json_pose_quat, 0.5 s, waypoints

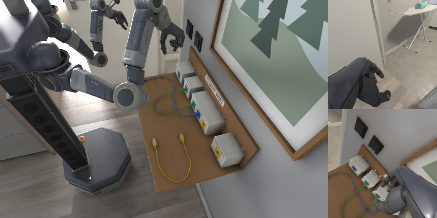R 521 -236 323, -7 1 -100, 99 13 -7, 20, tips 15 22 124, 15 71 125, 6 43 75, -10 40 66, -21 39 60. L 497 378 152, 40 -23 -88, -50 -87 0, 20, tips 14 -22 124, 15 -71 125, 7 -43 74, -10 -40 66, -22 -39 59. Base. Camera 208 -852 766, 27 58 -77, 91 -42 0
{"right": {"position": [0.521, -0.236, 0.323], "rotation": [0.033, -0.659, -0.751, 0.020], "gripper": 0.020, "thumb": [0.015, 0.022, 0.124], "index": [0.015, 0.071, 0.125], "middle": [0.006, 0.043, 0.075], "ring": [-0.010, 0.040, 0.066], "little": [-0.021, 0.039, 0.060]}, "left": {"position": [0.497, 0.378, 0.152], "rotation": [0.063, 0.937, -0.252, 0.233], "gripper": 0.020, "thumb": [0.014, -0.022, 0.124], "index": [0.015, -0.071, 0.125], "middle": [0.007, -0.043, 0.074], "ring": [-0.010, -0.040, 0.066], "little": [-0.022, -0.039, 0.059]}, "base": [0.000, 0.000, 0.000]}

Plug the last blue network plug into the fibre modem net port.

{"right": {"position": [0.520, -0.140, 0.194], "rotation": [0.155, -0.364, -0.917, 0.046]}, "left": {"rotation": [0.062, 0.937, -0.252, 0.232]}}
